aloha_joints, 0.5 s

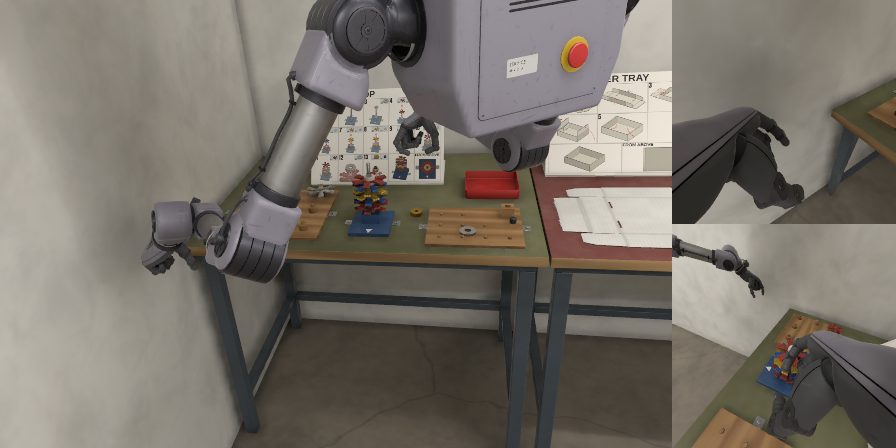R joints 20 -3 100 41 -111 -30, 460 -118 972, -37 18 -91, 53 85 -5, 21, tips 16 21 109, 23 71 109, 5 43 74, -11 40 66, -27 38 59. L joints -5 34 85 21 -42 58, 478 513 851, 26 -31 -91, -69 -72 5, 37, tips 15 -11 124, 24 -82 126, 5 -44 74, -11 -40 66, -27 -38 60. Torso joints 553. Base. Camera -669 534 1494, 83 -30 -47, -39 -92 -10
[-0.082, 0.586, 1.480, 0.366, -0.725, 1.018, 0.38, 0.015, -0.011, 0.124, 0.024, -0.082, 0.126, 0.005, -0.044, 0.074, -0.011, -0.040, 0.066, -0.027, -0.038, 0.060, 0.344, -0.058, 1.744, 0.709, -1.938, -0.531, 0.22, 0.016, 0.021, 0.109, 0.023, 0.071, 0.109, 0.005, 0.043, 0.074, -0.011, 0.040, 0.066, -0.027, 0.038, 0.059, 0.553, 0.000, 0.000, 0.000]

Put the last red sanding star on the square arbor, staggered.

[-0.087, 0.590, 1.482, 0.367, -0.725, 1.019, 0.39, 0.015, -0.010, 0.124, 0.024, -0.082, 0.126, 0.005, -0.044, 0.074, -0.011, -0.040, 0.066, -0.027, -0.038, 0.060, 0.341, -0.060, 1.747, 0.709, -1.939, -0.530, 0.22, 0.016, 0.021, 0.109, 0.023, 0.071, 0.109, 0.005, 0.043, 0.074, -0.011, 0.040, 0.066, -0.027, 0.038, 0.060, 0.553, 0.108, -0.070, -0.117]
